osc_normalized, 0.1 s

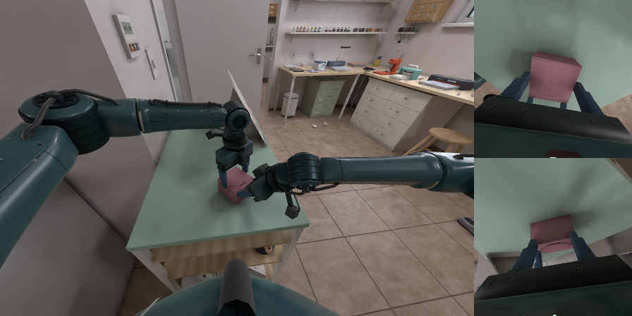R 440 -38 59, 45 47 -76, -72 70 1, 64. L 483 5 66, 0 0 -100, 71 -70 0, 87. Base. Head 0 39. Camera 114 0 439, 78 0 -63, 0 -100 0

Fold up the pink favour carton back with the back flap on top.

[0.000, 0.000, 0.000, 0.000, 0.000, 0.000, -0.16, 0.002, -0.001, -0.001, 0.000, 0.000, 0.000, -0.47, 0.000, 0.000, 0.000, 0.000, 0.000]
